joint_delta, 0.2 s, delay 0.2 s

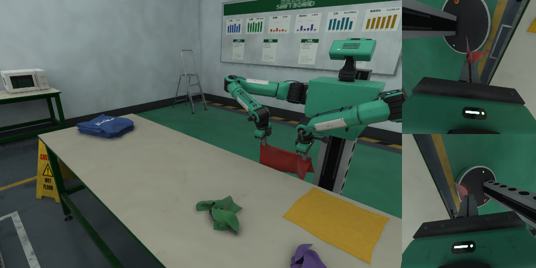R joints 104 66 -119 133 102 -83 -27, 333 -290 902, -36 0 -93, -93 1 36, 2. L joints 104 6 -116 114 118 -60 2, 330 -52 892, -36 1 -93, 93 0 -36, 3. Torso joints 608. Base. Camera 1498 296 1459, -67 -64 -37, -69 72 0

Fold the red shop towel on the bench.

R467447488409531505450498 L442513496419526460411497 B500500500
